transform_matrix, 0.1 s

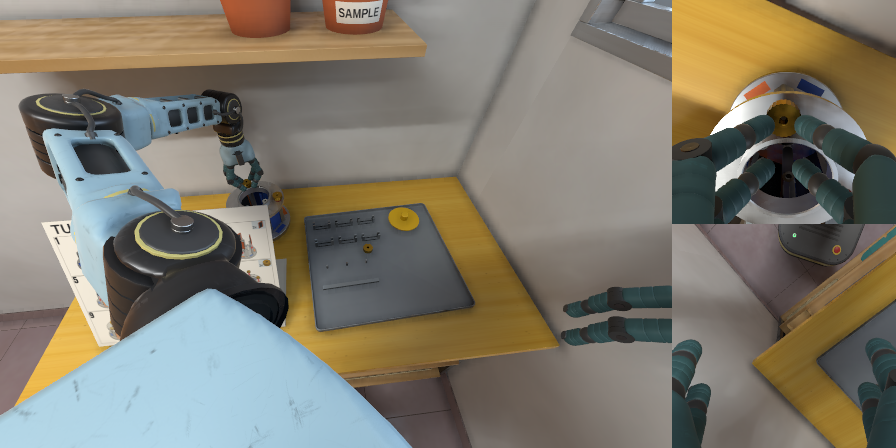R 402 -98 1161, 0 0 -100, -29 96 0, 112, tips 19 -66 131, 19 66 131, -19 66 131, -19 -66 131. L 288 676 955, 0 0 -100, 97 -23 0, 13, tips 19 15 131, 19 -14 131, -19 -15 131, -19 14 131. Base. Head 49 50. Camera 103 61 1466, 42 49 -77, 76 -65 0
right matrix: -0.956 -0.294 -0.001 0.402 -0.294 0.956 -0.003 -0.098 0.002 -0.002 -1.000 1.161; gripper: 0.112; thumb: 0.019 -0.066 0.131; index: 0.019 0.066 0.131; middle: -0.019 0.066 0.131; ring: -0.019 -0.066 0.131
left matrix: 0.234 0.972 0.000 0.288 0.972 -0.234 -0.005 0.676 -0.004 0.001 -1.000 0.955; gripper: 0.013; thumb: 0.019 0.015 0.131; index: 0.019 -0.014 0.131; middle: -0.019 -0.015 0.131; ring: -0.019 0.014 0.131
base: 0.000 0.000 0.000
head: 0.863 0.871

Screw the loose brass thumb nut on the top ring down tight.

right matrix: -0.956 -0.294 -0.001 0.402 -0.294 0.956 -0.001 -0.098 0.001 -0.001 -1.000 1.161
left matrix: -0.461 0.888 0.002 0.301 0.888 0.461 -0.004 0.677 -0.005 0.000 -1.000 0.955; thumb: 0.019 0.016 0.132; index: 0.019 -0.015 0.131; middle: -0.019 -0.014 0.132; ring: -0.019 0.015 0.131
head: 0.860 0.870
